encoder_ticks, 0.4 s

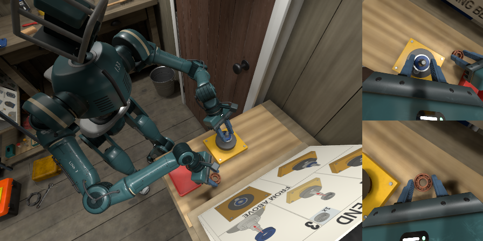R joints 63 20 -70 87 -138 72 42, 590 -27 32, 52 19 -83, 34 -94 0, 46. L joints 56 30 -49 104 -139 91 40, 561 131 109, 54 -10 -83, -20 -98 -1, 40. Torso joints 365. Base. Camera 666 -283 792, -37 46 -81, 84 53 -8
2767,2275,1253,3036,474,2872,2531,46,2686,2393,1490,3234,465,3089,2503,40,365,0,0,2048

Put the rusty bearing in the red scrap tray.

2767,2276,1253,3038,474,2872,2532,36,2691,2392,1492,3235,468,3094,2503,0,365,0,0,2048
